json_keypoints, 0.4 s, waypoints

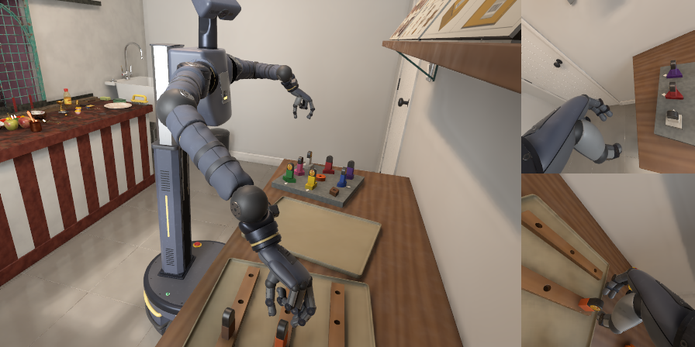R 456 -795 106, -7 -29 -96, 97 -24 0, 31, tips 15 23 124, 24 68 125, 6 70 125, -10 41 66, -21 39 59. L 418 330 242, 0 0 -100, -92 -38 0, 51, tips 15 -13 124, 24 -79 125, 6 -80 125, -10 -40 66, -21 -39 60. Base. Camera 464 -1286 597, -13 91 -39, 98 17 5
{"right": {"points": [464.4, -760.7, 220.2, 431.1, -788.9, 105.6, 480.6, -801.0, 105.5], "thumb": [15.0, 23.0, 124.2], "index": [23.6, 68.4, 125.2], "middle": [6.4, 69.7, 124.9], "ring": [-9.8, 40.5, 65.9], "little": [-21.5, 38.9, 59.4]}, "left": {"points": [417.7, 329.5, 362.4, 384.9, 316.3, 242.4, 450.5, 343.4, 242.5], "thumb": [15.0, -13.5, 124.5], "index": [24.1, -79.4, 125.5], "middle": [6.1, -79.6, 125.5], "ring": [-9.9, -39.8, 65.9], "little": [-21.5, -39.3, 59.6]}, "base": [0.0, 0.0, 0.000]}

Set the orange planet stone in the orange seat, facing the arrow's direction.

{"right": {"points": [463.9, -762.2, 193.9, 436.4, -792.1, 79.2, 475.1, -800.9, 79.1], "thumb": [15.0, 28.8, 124.2], "index": [23.6, 61.3, 125.5], "middle": [6.4, 62.7, 125.2], "ring": [-9.8, 40.6, 66.0], "little": [-21.3, 39.0, 59.4]}, "left": {"points": [417.9, 329.4, 362.4, 384.8, 316.0, 242.3, 451.0, 343.4, 242.4], "thumb": [15.0, -13.6, 124.5], "index": [24.1, -79.6, 125.5], "ring": [-9.9, -39.9, 65.4], "little": [-21.3, -39.3, 59.6]}}
